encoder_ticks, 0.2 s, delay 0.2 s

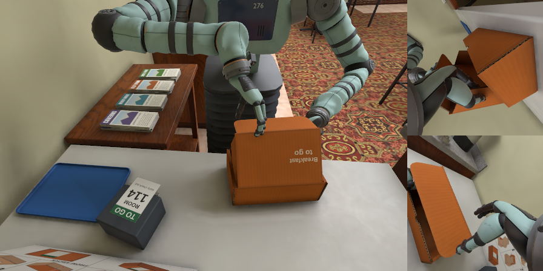R joints 87 45 -76 119 72 -85 91, 465 -11 992, 12 -6 -99, 85 52 7, 77, tips 13 -5 105, 18 83 105, 4 84 105. L joints 5 45 -33 119 -25 -10 -15, 460 159 890, 99 1 -17, -3 99 -10, 0, tips 14 -25 104, 17 -34 102, 4 -35 103. Torso joints 260. Base. Camera 894 -72 1324, -75 -9 -66, -7 100 -6
3034,2560,1187,3399,2865,1075,3084,77,13,-5,105,18,83,105,4,84,105,2102,2556,1678,3402,1766,1935,1882,0,14,-25,104,17,-34,102,4,-35,103,260,0,0,2048

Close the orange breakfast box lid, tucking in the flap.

3043,2485,1196,3303,2979,1079,3168,77,13,-5,105,18,83,105,4,84,105,2103,2555,1678,3399,1765,1939,1882,0,18,-54,92,14,-18,92,5,-25,96,259,0,0,2048
